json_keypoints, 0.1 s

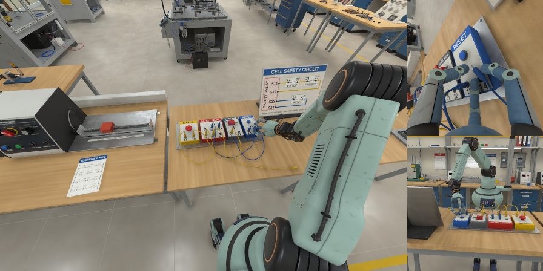R 523 -201 66, 69 27 -67, -62 -26 -74, 26, tips 0 -22 147, 19 10 146, -18 9 146. Base. Camera 45 200 716, 58 -8 -81, -14 -99 0
{"arm": {"points": [440.8, -234.2, 146.2, 537.5, -195.2, 82.6, 509.1, -207.2, 48.5], "thumb": [0.0, -21.5, 146.6], "index": [18.7, 9.8, 146.4], "middle": [-18.0, 9.5, 146.4]}, "base": [0.0, 0.0, 0.000]}

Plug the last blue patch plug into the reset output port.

{"arm": {"points": [440.9, -234.4, 145.9, 538.2, -195.1, 83.0, 508.8, -207.5, 47.7], "thumb": [0.0, -21.0, 146.1], "index": [17.7, 10.5, 145.9], "middle": [-18.8, 11.6, 146.2]}}
